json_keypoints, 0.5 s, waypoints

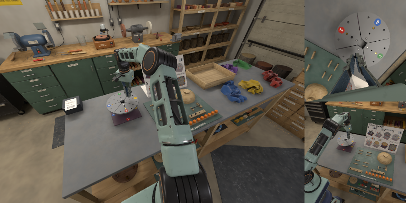R 670 -35 167, 0 0 -100, 67 75 0, 8. Base. Camera -6 100 716, 66 -31 -68, -43 -90 0
{"arm": {"points": [669.9, -34.8, 286.5, 661.2, -44.9, 166.5, 679.5, -24.3, 166.6]}, "base": [0.0, 0.0, 0.000]}

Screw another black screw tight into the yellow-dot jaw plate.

{"arm": {"points": [670.3, -34.5, 267.2, 664.2, -41.7, 147.1, 677.5, -26.8, 147.2]}, "base": [0.1, 0.0, 0.000]}
